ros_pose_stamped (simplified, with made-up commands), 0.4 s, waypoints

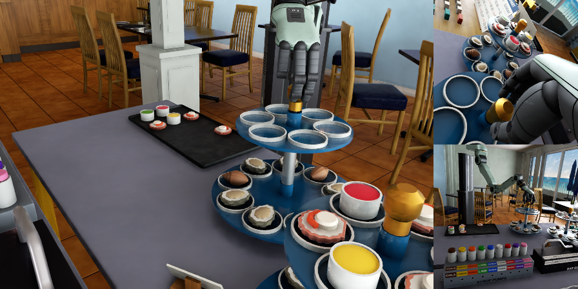R 724 -255 301, 0 -2 -100, 99 -11 0, 44, tips 19 24 149, 31 87 150, 8 88 150, -14 48 79. Base. Camera 1436 -491 517, -90 9 -43, 10 100 1
pose: {position: {x: 0.7239, y: -0.2552, z: 0.3011}, orientation: {x: 0.744, y: 0.668, z: -0.006, w: 0.006}}
gripper: {position: 0.0440}
thumb: {thumb_x: 0.0193, thumb_y: 0.0244, thumb_z: 0.1488}
index: {index_x: 0.0306, index_y: 0.0875, index_z: 0.1502}
middle: {middle_x: 0.0078, middle_y: 0.0876, middle_z: 0.1496}
ring: {ring_x: -0.0136, ring_y: 0.0483, ring_z: 0.0794}
base: {forward: 0.0000, left: 0.0000, turn_left: 0.000}

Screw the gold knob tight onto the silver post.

pose: {position: {x: 0.7249, y: -0.2551, z: 0.3008}, orientation: {x: 0.498, y: 0.867, z: -0.001, w: 0.001}}
gripper: {position: 0.0441}
thumb: {thumb_x: 0.0192, thumb_y: 0.0242, thumb_z: 0.1489}
middle: {middle_x: 0.0076, middle_y: 0.0879, middle_z: 0.1496}
ring: {ring_x: -0.0136, ring_y: 0.0483, ring_z: 0.0795}
